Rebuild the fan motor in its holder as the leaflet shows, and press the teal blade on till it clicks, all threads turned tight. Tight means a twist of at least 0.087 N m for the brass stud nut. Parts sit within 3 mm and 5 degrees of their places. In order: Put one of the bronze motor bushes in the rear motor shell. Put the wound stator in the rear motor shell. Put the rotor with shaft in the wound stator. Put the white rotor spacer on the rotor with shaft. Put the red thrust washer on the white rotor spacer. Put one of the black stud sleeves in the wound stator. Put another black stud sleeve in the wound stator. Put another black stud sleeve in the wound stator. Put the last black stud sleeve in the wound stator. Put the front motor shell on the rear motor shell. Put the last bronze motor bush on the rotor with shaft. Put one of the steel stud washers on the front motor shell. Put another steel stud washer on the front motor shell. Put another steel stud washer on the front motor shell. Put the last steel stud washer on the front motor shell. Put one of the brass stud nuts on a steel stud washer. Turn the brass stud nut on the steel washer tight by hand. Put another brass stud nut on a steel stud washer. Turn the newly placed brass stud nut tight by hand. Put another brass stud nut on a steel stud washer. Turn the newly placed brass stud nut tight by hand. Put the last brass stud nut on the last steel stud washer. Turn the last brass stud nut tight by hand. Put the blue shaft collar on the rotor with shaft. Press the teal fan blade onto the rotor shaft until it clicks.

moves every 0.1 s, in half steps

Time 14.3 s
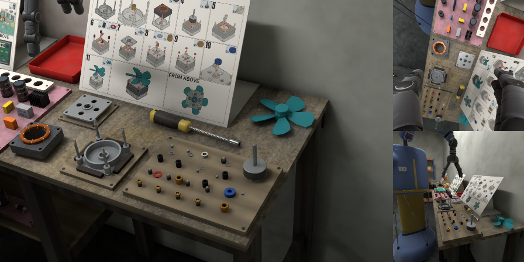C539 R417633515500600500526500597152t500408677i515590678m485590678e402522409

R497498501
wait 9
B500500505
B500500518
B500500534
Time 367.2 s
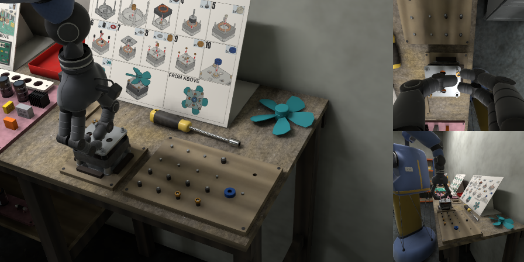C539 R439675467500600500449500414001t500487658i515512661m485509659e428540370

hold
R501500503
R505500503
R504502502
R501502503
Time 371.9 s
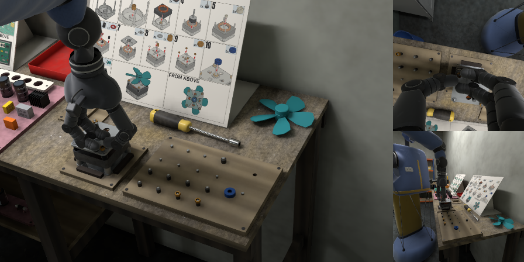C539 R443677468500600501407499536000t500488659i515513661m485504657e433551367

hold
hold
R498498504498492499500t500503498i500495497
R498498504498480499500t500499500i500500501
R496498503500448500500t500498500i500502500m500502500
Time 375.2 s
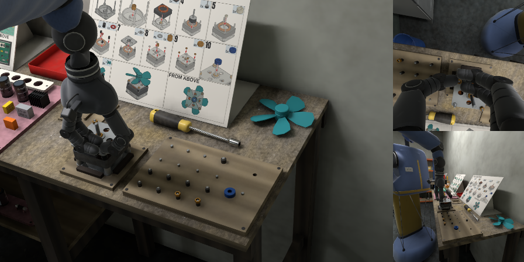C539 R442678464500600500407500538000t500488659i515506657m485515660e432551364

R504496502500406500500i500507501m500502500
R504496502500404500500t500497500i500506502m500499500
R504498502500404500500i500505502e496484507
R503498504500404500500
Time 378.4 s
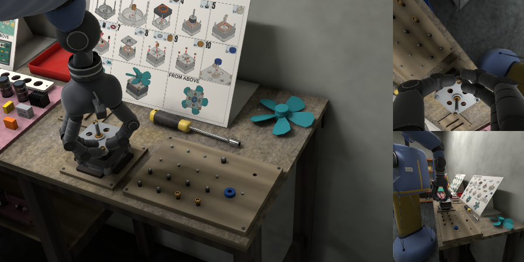C539 R443678464500600500405500468008t500484659i515513659m485516661e431547367

R504498505500404500500e495482509
R503496506502406501500
R501496507502406501500e494482511
R501498507500408500500t500506500i500496501m500494500
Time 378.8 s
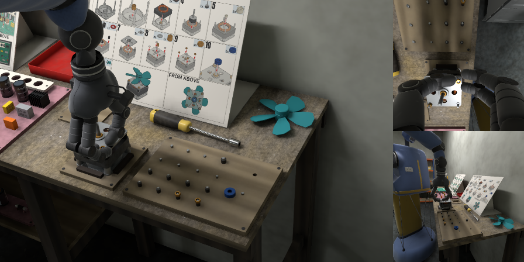C539 R444678465500600500457500410009t500484659i515514660m485515661e429543369

R501498507500416500500
R499498506500438500500i500495500m500494499
R499498502500476500500t500500499i500494500m500499499
R498498499501518498500t500502498i500499499m500497498e499504493
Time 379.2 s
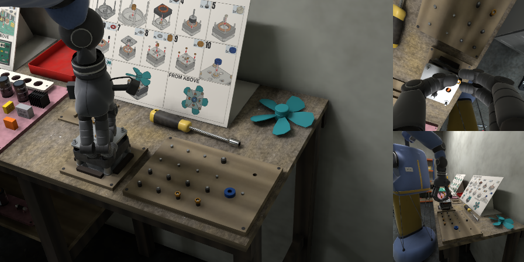C539 R444678466500600500489500401001t500487659i515508660m485512661e429541372

R497498496501558498500t500505496i500498498m500495497
R496496495500584500500t500508495i500497497m500493496
R495498497500594500500e507524483
R495498497498596499500t500508495m500492496
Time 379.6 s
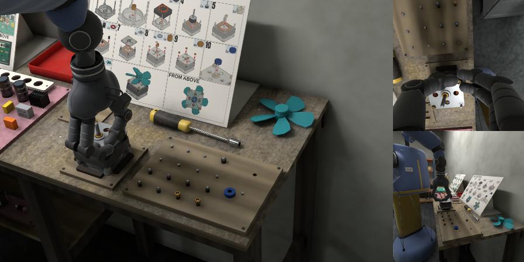C539 R444678465500600500440500420000t500488659i515506658m485513661e430544368

R492498498498596499500i500498499
R491498500500596500500m500491496e506522485
R491498500500594500500e504518489
R492498502498594499500e507520492
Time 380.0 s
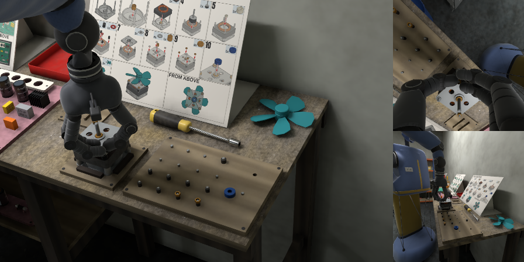C539 R443678464500600500401500488000t500488659i515505657m485513661e431548366

R492498502498596499500
R491498504500592500500e506520489
R493498505500582500500
R495498504498564499500
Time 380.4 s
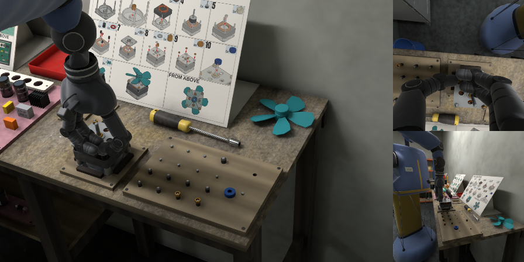C539 R441678464500600500411500545000t500488659i515505657m485513661e432551364

R497498505498534499500
hold
hold
R501498503500492500500t500506497
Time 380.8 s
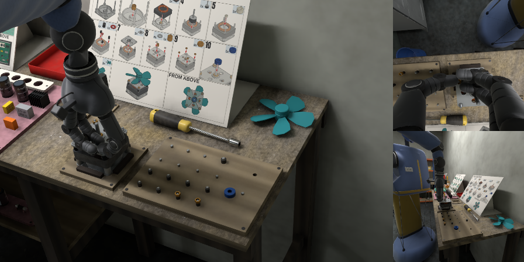C539 R441678464500600500418500558000t500488659i515505657m485513661e432553364

R502498501500480500500t500503498m500496498
R504498502500450500500t500499500i500501500m500501500e496492498
R504498500500420500500t500498500i500502500m500502500
R504498500500406500500t500496500i500504500m500503500e495484502
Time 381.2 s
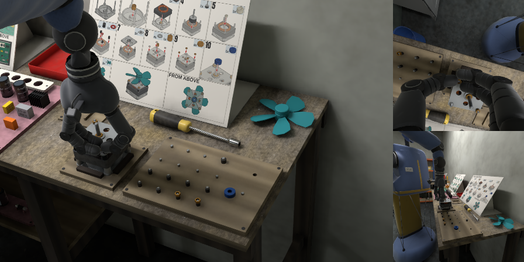C539 R442678464500600500404500527000t500488659i515505657m485514661e432551365

R504498500500404500500t500495500i500507501m500504500
R505496503500404500500t500497500i500507502m500501499e495484504
R503498504502406501500i500506502
R503498504502404501500i500504502e493484508
